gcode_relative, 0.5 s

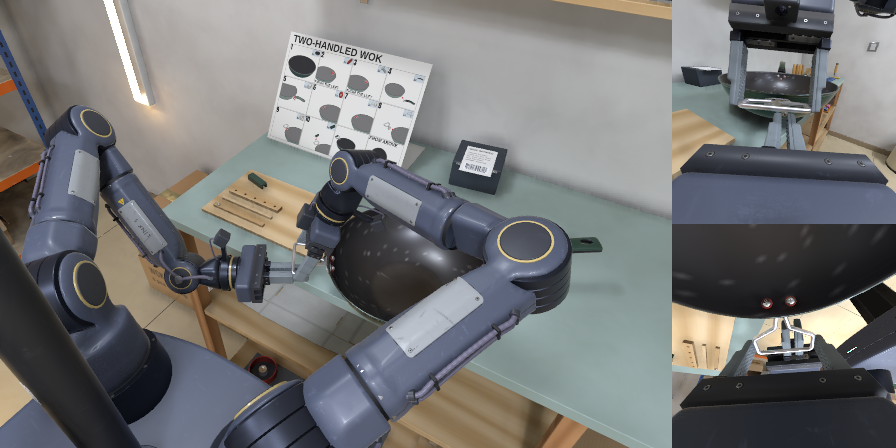R 408 22 98, -22 38 -90, -86 -50 0, 84. L 397 15 65, 52 -86 -1, -86 -52 0, 7. Base. Camera -97 -351 746, 64 38 -67, 51 -86 0

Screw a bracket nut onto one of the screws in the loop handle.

T1 G91 G1 X1.8 Y-3.6 Z1.3 A0.0 B0.0 C0.0 S78.4
T2 G91 G1 X0.0 Y0.0 Z0.0 A0.0 B0.0 C0.0 S4.9
